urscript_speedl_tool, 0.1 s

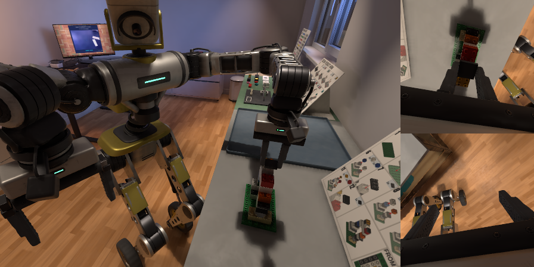R -211 295 226, 0 100 0, -70 0 -71, 110. L 186 327 408, 0 100 1, -96 0 28, 31. Base. Camera 520, 0 51 86, 100 -1 0

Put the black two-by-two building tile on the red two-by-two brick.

speedl(in_tool([0.000, 0.000, 0.000, 0.00, 0.00, 0.00]), a=5) # right
rq_move(0) # right
speedl(in_tool([0.024, -0.001, 0.065, 0.00, 0.00, 0.00]), a=5) # left
rq_move(209) # left
set_base([0.000, 0.000, 0.00])
